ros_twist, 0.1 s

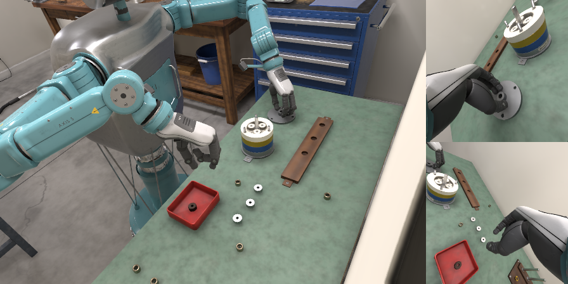R 474 -330 169, 0 0 -100, 96 27 0, 13, tips 15 27 124, 16 67 126, 7 43 74. L 545 88 25, 0 0 -100, -78 62 0, 26, tips 15 -26 124, 23 -67 126, 6 -68 125. Base. Camera 722 -700 606, -38 66 -65, 91 39 -14

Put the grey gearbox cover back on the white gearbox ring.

right_twist: {linear: {x: 0.000, y: 0.000, z: 0.000}, angular: {x: 0.00, y: 0.00, z: 0.00}}
right_gripper: {position: 0.013}
right_thumb: {thumb_x: 0.000, thumb_y: 0.000, thumb_z: 0.000}
right_index: {index_x: 0.000, index_y: 0.000, index_z: 0.000}
right_middle: {middle_x: 0.000, middle_y: 0.000, middle_z: 0.000}
left_twist: {linear: {x: 0.000, y: 0.000, z: 0.000}, angular: {x: 0.00, y: 0.00, z: 0.00}}
left_gripper: {position: 0.024}
left_thumb: {thumb_x: 0.000, thumb_y: -0.025, thumb_z: 0.000}
left_index: {index_x: 0.000, index_y: 0.036, index_z: -0.005}
left_middle: {middle_x: 0.000, middle_y: 0.028, middle_z: -0.002}
cmd_vel: {linear: {x: 0.000, y: 0.000}, angular: {z: 0.00}}
